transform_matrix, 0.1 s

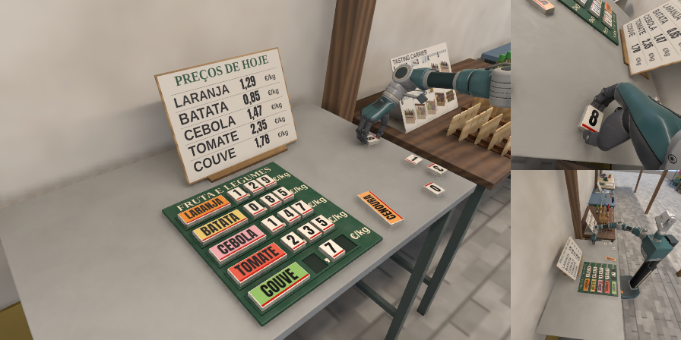R 583 -426 899, 0 0 -100, 40 91 0, 41, tips 15 19 124, 24 75 125, 6 75 125, -10 40 63, -21 39 57. Base. Camera 145 678 1536, 54 -62 -58, -74 -67 3
matrix: -0.915 0.404 0.004 0.583 0.404 0.915 0.004 -0.426 -0.002 0.005 -1.000 0.899; gripper: 0.041; thumb: 0.015 0.019 0.124; index: 0.024 0.075 0.125; middle: 0.006 0.075 0.125; ring: -0.010 0.040 0.063; little: -0.021 0.039 0.057
base: 0.000 0.000 0.000

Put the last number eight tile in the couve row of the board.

matrix: -0.911 0.413 0.004 0.582 0.413 0.911 0.004 -0.423 -0.002 0.006 -1.000 0.923; gripper: 0.026; thumb: 0.016 0.032 0.122; index: 0.023 0.067 0.124; middle: 0.006 0.067 0.123; ring: -0.010 0.040 0.061; little: -0.020 0.040 0.055
